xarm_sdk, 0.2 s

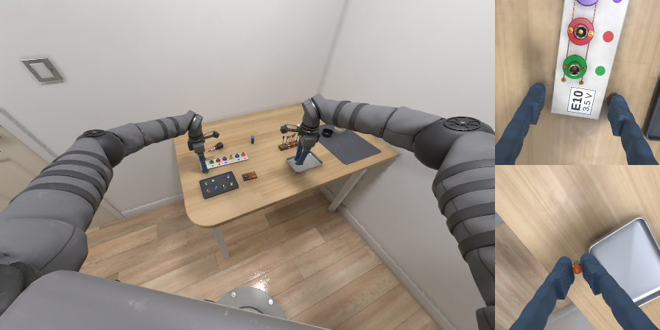R 660 -126 898, 0 0 -100, 99 14 0, 9. L 651 343 801, 0 0 -100, -88 -48 0, 76. Camera 99 14 1427, 68 12 -73, 17 -99 0
right.set_servo_cartesian([660.2, -125.6, 898.4, 179.8, 0.1, 98.0])
right.set_gripper_position(65)
left.set_servo_cartesian([651.5, 342.6, 801.1, 179.8, 0.0, -61.1])
left.set_gripper_position(519)

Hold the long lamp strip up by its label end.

right.set_servo_cartesian([660.2, -125.7, 898.4, 179.7, 0.1, 98.1])
right.set_gripper_position(60)
left.set_servo_cartesian([651.3, 342.5, 793.6, 180.0, -0.1, -61.2])
